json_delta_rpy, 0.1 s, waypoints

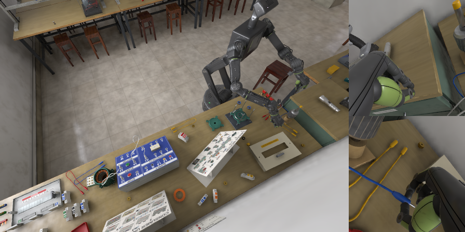R 642 -355 815, 2 1 -100, 100 3 2, 0, tips 20 35 106, 21 55 107, 6 45 63, -10 43 56, -22 42 51. L 604 -38 962, 19 -3 -98, -98 6 -19, 0, tips 14 -38 125, 18 -50 125, 6 -44 73, -10 -40 65, -21 -39 58. Base. Camera 534 -1341 2018, -39 33 -86, 70 72 -4

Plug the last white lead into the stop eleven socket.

{"right": {"position": {"x": 0.0, "y": -0.7, "z": -0.7}, "rotation": {"roll": 0.1, "pitch": 0.0, "yaw": 0.0}, "thumb": {"thumb_x": 1.3, "thumb_y": 10.2, "thumb_z": -4.9}, "index": {"index_x": 0.3, "index_y": -9.1, "index_z": -5.9}, "middle": {"middle_x": 0.0, "middle_y": -0.1, "middle_z": -0.2}, "ring": {"ring_x": 0.7, "ring_y": 0.4, "ring_z": -0.3}, "little": {"little_x": 0.8, "little_y": -0.8, "little_z": 0.7}}, "left": {"position": {"x": -0.6, "y": -0.2, "z": 0.5}, "thumb": {"thumb_x": 1.7, "thumb_y": -3.7, "thumb_z": -0.4}, "index": {"index_x": -0.8, "index_y": -2.6, "index_z": 0.2}, "middle": {"middle_x": 0.0, "middle_y": -0.1, "middle_z": 0.5}, "ring": {"ring_x": -0.1, "ring_y": 0.1, "ring_z": 0.9}, "little": {"little_x": -0.3, "little_y": 0.1, "little_z": 0.2}}, "base": {"forward": 0.2, "left": -0.2, "turn_left": 0.0}}
